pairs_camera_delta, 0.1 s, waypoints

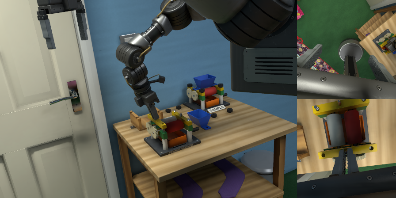R 27 68 1182, 37 81 45, 46 25 -85, 7. L -216 -160 784, 12 93 34, 52 -35 78, 110. Base. Camera 611, -12 -93 -34

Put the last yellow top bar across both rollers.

R: position x=+2 y=+19 z=+7 rotation rx=+0.1 ry=+0.5 rz=+0.1 grip=-7 | L: position x=+0 y=+0 z=+0 | base forward=+0 left=+0 turn_left=+0.0
